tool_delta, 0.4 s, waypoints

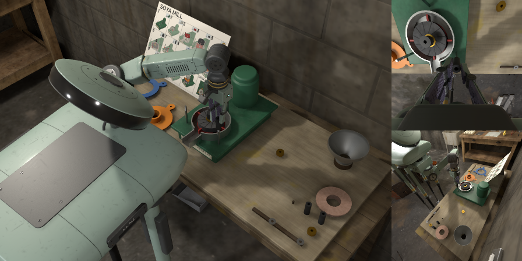R 27 1056 1076, 0 100 0, 72 0 -70, 17. Base. Camera 1285, -4 72 69, 100 5 0

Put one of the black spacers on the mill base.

R500500511500499499483 B500500500
